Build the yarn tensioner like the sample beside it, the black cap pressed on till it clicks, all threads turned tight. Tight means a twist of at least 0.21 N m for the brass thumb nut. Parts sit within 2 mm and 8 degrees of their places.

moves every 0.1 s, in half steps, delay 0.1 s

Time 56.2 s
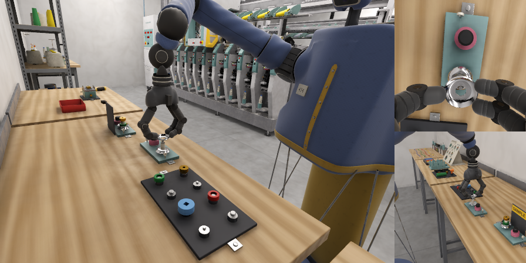C521 R470577425500600500580500560036t500470659i515528660m485528661e485454526

hold
hold
hold
hold
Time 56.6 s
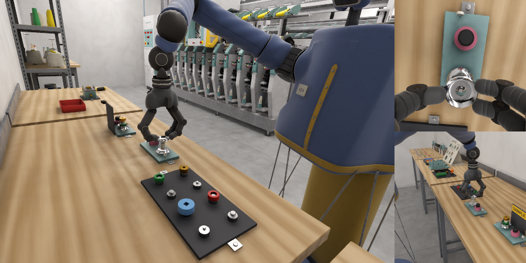C521 R470577425500600500580500560036t500470659i515528660m485528661e486454526

hold
R502498497
hold
hold
hold
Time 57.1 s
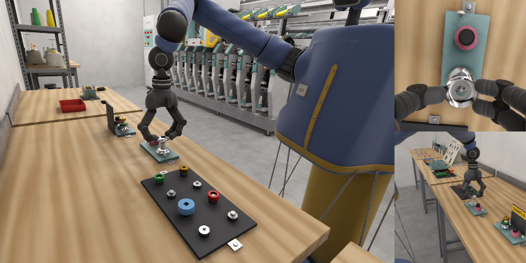C521 R470577425500600500580500560036t500470659i515528660m485528661e485454526

R503500500
R502504501499500502500
R502508501
R502508501499500502500
R503508500
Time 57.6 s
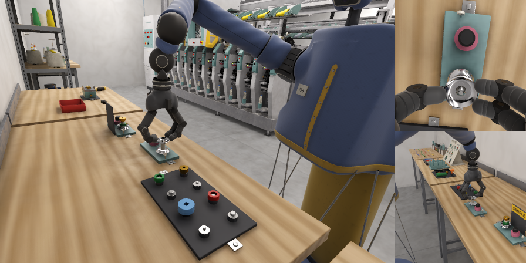C521 R470579425499600499580501560036t500470659i515528660m485528661e485455527

R503510500
R502510497
R502508497
R503508500
